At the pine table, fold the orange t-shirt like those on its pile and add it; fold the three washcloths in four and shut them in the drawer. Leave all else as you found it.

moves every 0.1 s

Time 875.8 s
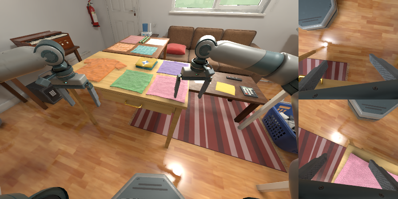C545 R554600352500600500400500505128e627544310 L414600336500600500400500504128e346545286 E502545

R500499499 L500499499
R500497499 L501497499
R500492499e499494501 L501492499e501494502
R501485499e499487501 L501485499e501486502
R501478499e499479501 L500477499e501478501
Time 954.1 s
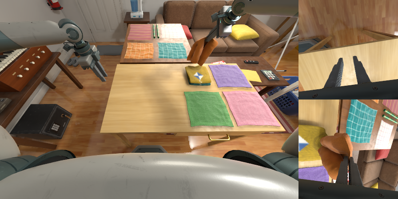C558 R594585419501581558501442581004e632515304 L429613359514599500501500600031e357534302 E500557

R499505508506500501500e503516504
R500506503505500500500
R499507499505500500500
R500508496504500500500
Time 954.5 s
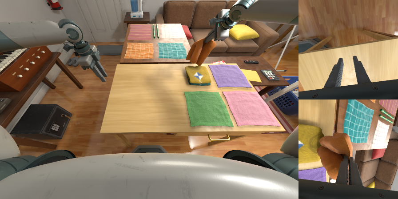C558 R594587421501578563501437578004e633519304 L429613359514599500501500600031e357533302 E500557

R500510494505500500500
R500511493505500500500
R500513491505500500500
R500514490506500500500e511518494
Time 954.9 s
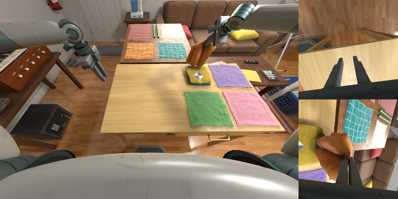C558 R594592419501574567501433574004e636522302 L429613359514599500501500600031e357533302 E500557

R499516488506500500500e513524493
R499516487507500500500
R500517486507499501500
R500517485507499501500e514524488
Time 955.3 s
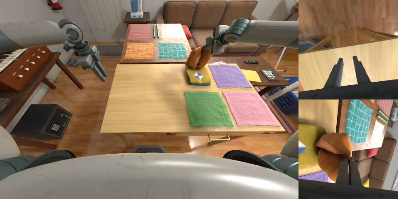C558 R594598415501569572501428569004e641530299 L429613359514599500501500600031e357534302 E500557

R499517483507500500500e514530488
R500518482507500500500e514533487
R500517481507500500500e513536487
R500517481507500500500e513535485
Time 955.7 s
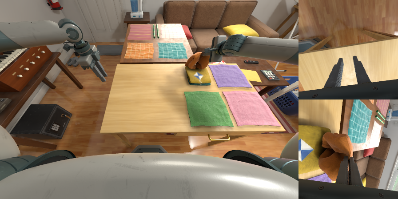C558 R594604409501563577501423563004e646540294 L429613359514599500501500600031e357534302 E500557

R500516480507500500500e511534485 Le502500502
R499516480506500500500e510533485 Le502500502
R499515481506500500500e509532484
R500514482506500500500e508530484
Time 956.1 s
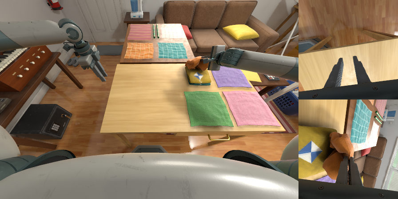C558 R594610402501558582500418558004e650551288 L429613359514599500501500600031e357533302 E500557

R500513482506500500500e507525485
R500512483505500500500e506522486
R499510486504500500500e504519489
R500505491
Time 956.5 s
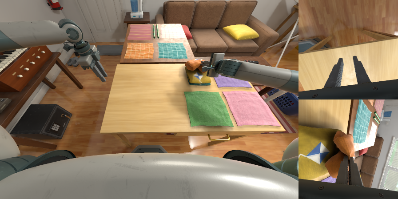C558 R594614397501553585500415553004e653559283 L429613359514599500501500600031e357533302 E500557

R500502495
hold
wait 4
R499498499
R498498499
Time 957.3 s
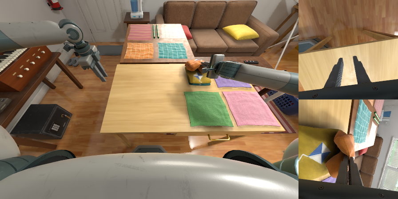C558 R594615396501553585500415553004e653561282 L429613359514599500501500600031e357533302 E500557

hold
hold
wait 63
R500501497
R500503495501500500500e500507498
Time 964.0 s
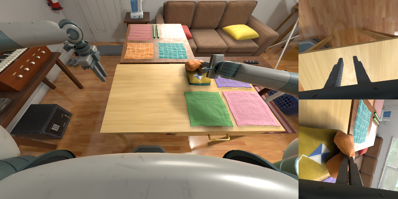C558 R593615396501553585500415553004e653561282 L429613359514599500501500600031e357533302 E500557

R500506493502500500500e501511495
R499507492e501514494
R499508490503500500500e501514493
R499508489e502513492
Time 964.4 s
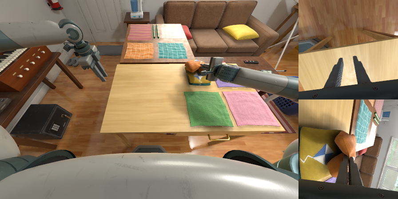C558 R593618394501552586500414552004e653564280 L429613359514599500501500600031e357533302 E500557

R500509488503500500500e502513491
R500508488503500501500e502511491
R500509488503500500500e502514490
R500509488503500500500e501517489
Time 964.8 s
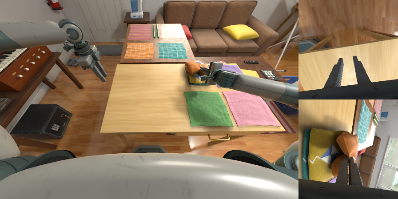C558 R593620391501549587501413549004e654568276 L429613359514599500501500600031e357533302 E500557

R499510487503500500500e501520487
R500509486503500500500e501519486
R500509485503500500500e501519485
R500508485503500500500e500520485
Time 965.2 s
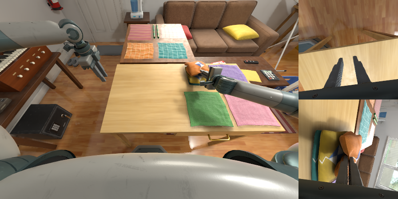C558 R593625386501546589500411546004e655575271 L429613359514599500501500600031e357533302 E500557

R499508486503500500500e500520485
R500507486503500500500e499519485
R500506487503500500500e499517486
R500506487503500500500e499516486
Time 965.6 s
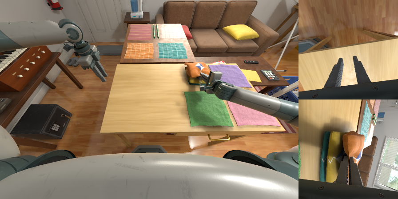C557 R593627381501544590500410544004e655580266 L429613359514599500501500600031e357533302 E500557

R499505488503500500500e499514487
R500504488e499512488
R500503489502500500500e499511489
R500503491e499510491
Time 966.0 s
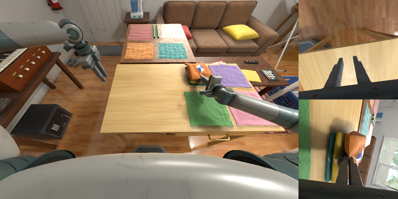C557 R593629378501541591500409541004e655584261 L429613359514599500501500600031e357533303 E500557

R500502494
hold
hold
R499499499
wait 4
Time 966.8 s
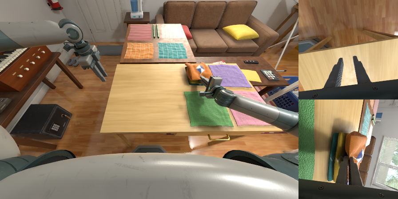C557 R593630376501541591500409541004e655586260 L429613359514599500501500600031e357533303 E500557

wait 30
R500500498500500500500
R500501496499500500500e499504498
R500502495498500500500e498506497
R499501495497500500518e498506497
R499499497e498506498
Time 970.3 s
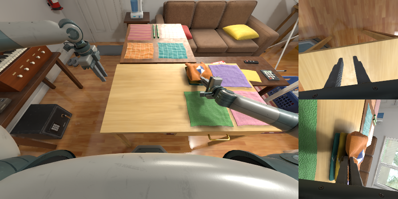C557 R593631375501543590500410543004e655587258 L429613359514599500501500600031e357533303 E500557

R500497499e498505499
R500496500e498506499
R500495500e498506499
R500495497499500500500e499504498
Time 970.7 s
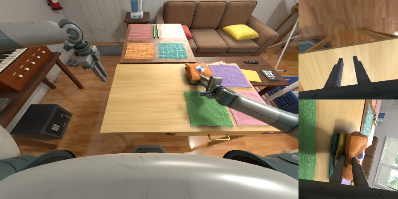C557 R593630375501544590500410544022e654589258 L429613359514599500501500600031e357533303 E500557

R500495493498500500504e500501497
R501494488496500500500e501498496
R500493485496500500500e503496494
R500493484495500500500e503495495
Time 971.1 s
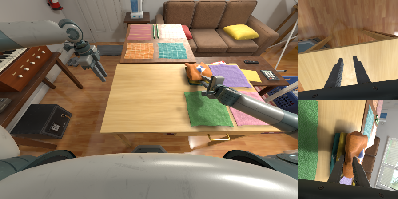C557 R593628372501547588500412547026e655588256 L429613359514599500501500600031e357533303 E500557

R500493484495500500504e503494496
R499494485495500500500
R499494487496500499503
R500493492495498497500
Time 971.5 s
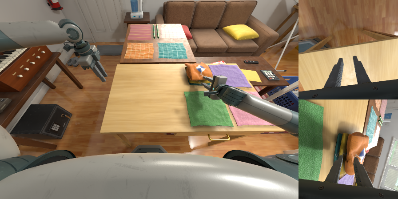C557 R593626368501552586500414552033e656585254 L429613359514599500501500600031e357533303 E500557

R500492496494496494504
R500491498493494491500
R499491499492493490503
R500490499491492489500
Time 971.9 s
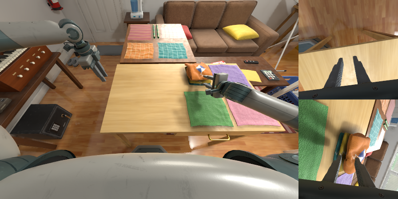C557 R593624367501559581490419558040e657582257 L429613359514599500501500600031e357533303 E500557

R500490499491491489504
R500490500490490489500
R499490500490490489505
R499490501490489489500
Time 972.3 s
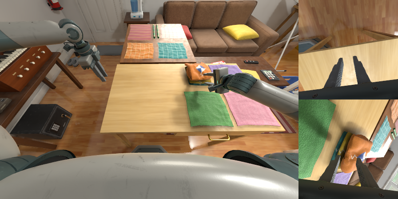C557 R593621367501566575475428564049e657578262 L429613359513599500501500600031e357533303 E500557

R499491501490489489504
R500491502490488489500
R499491502489488489505
R500491502489487489500
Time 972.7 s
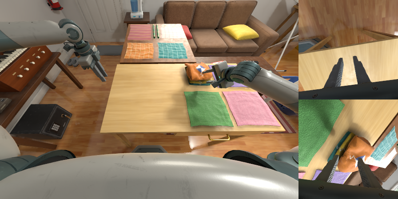C557 R593618368500576565455442568058e656576268 L429613359513599500501500600031e357533303 E500557

R500491503489486490505
R499492503489486490500
R499492504489485490504
R500492505489485491500
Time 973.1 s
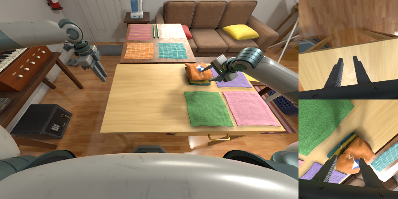C557 R593615369500584555437458565067e654574275 L429613359513599500501500600031e357533302 E500557

R500493505488485491505
R500494505488485492500
R499494506489484492505
R500494507489484493500
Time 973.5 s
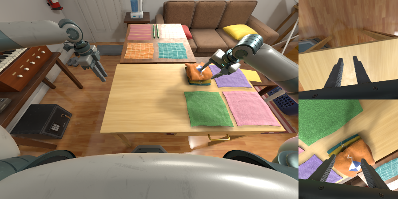C558 R593614371500591542423473557077e650572283 L429613359513599500501500600031e357533302 E500557

R500495507489484493504
R500496507489484494500
R500496507489484494504e486492525
R500496508490484495500
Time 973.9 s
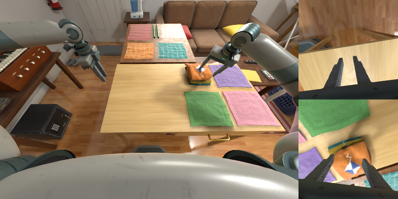C558 R593613373500595531412485546085e646571291 L429613359513599500501500600031e357533302 E500557

R500497508490485496505
R499497508490485497500
R500498508490485497503
R500498509491485497500
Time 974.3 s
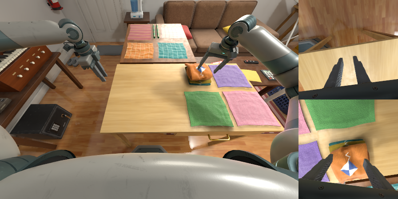C558 R593612377499598518404494528093e641568298 L429613359513599500501500600031e357533302 E500557

R500499509491486497504
R500499509491487498500
R499499508492487499503
R500499508492488499500e485490518
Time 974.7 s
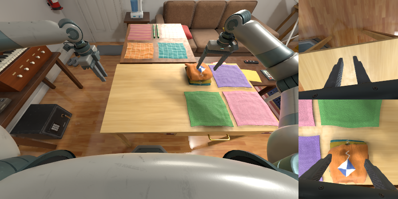C558 R593612380500600507401499512100e635567305 L429613359514599500501500600031e357533302 E500557

R500500507493488499500e487484517
R500499505
R500499502498496500500
hold
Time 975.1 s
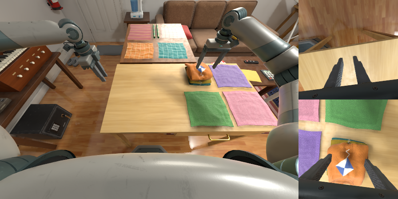C558 R593612382500600500400500501100e633562309 L429613359514599500501500600031e357533302 E500557

hold
hold
R500500504500500500490
R500501510500500500480
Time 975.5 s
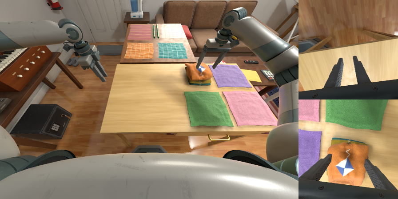C558 R593612383500600500400500501091e632562309 L429613359514599500501500600031e357533302 E500557

R500503515
R500505517500500500490
R499507518
R500508518501500499490
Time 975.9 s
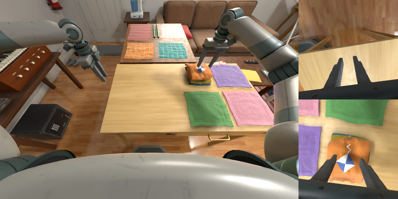C558 R593614388499600499400499501070e628563313 L429613359514599500501500600031e357533302 E500557

R499511518
R500513516
R500516514
R500518512
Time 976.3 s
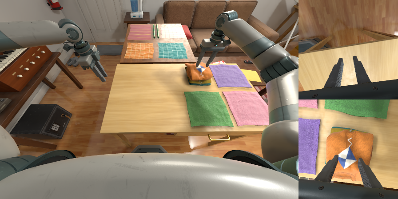C558 R593619395500600500400500501060e624564316 L429613359514599500501500600031e357533302 E500557

R500520510
R500521508
R500521506
R500521504
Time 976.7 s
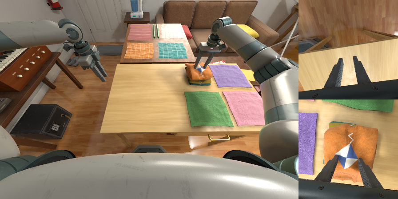C558 R593626398500600500400500501060e621567318 L429613359514599500501500600031e357533302 E500557

R500519501
R500517500
R500511499
hold
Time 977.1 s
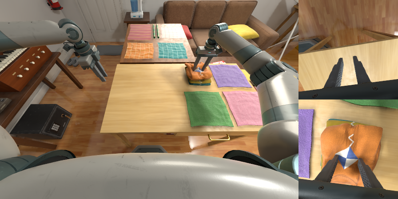C558 R593632399500600500400500501060e620570318 L429613359514599500501500600031e357533302 E500557

hold
R500499499
R500492499
R500483498
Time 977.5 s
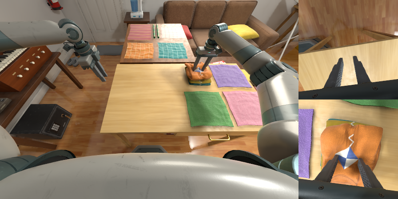C558 R593631399500600500400500501060e620570318 L429613359514599500501500600031e357533302 E500557

R500476496
R500473493500500501509e505486499
R500475490
R500478487500500500516
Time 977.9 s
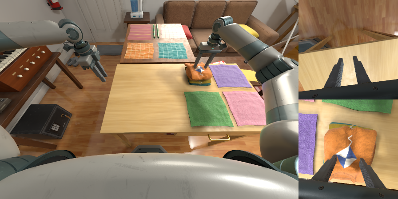C558 R593623397500600501400500501083e623566317 L429613359514599500501500600031e357533302 E500557

R501485485
R500490485500500500506
R500494484
R500497482499500500506
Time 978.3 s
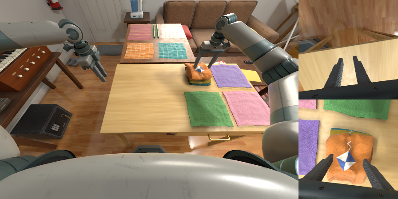C558 R593620392500600501400500501097e626565314 L429613359514599500501500600031e357533302 E500557

R500500480
R500502478500500500503
R500505478
R500507479
